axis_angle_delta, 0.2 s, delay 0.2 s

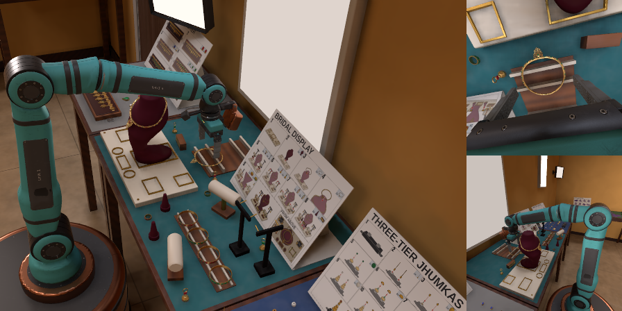R 609 165 75, 0 0 -100, -36 93 0, 110. Camera 473 -1267 1125, 12 79 -60, 99 -11 6

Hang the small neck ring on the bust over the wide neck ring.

position: 0.0 -0.2 -3.3; rotation: -0.02 0.03 -1.00 1.5
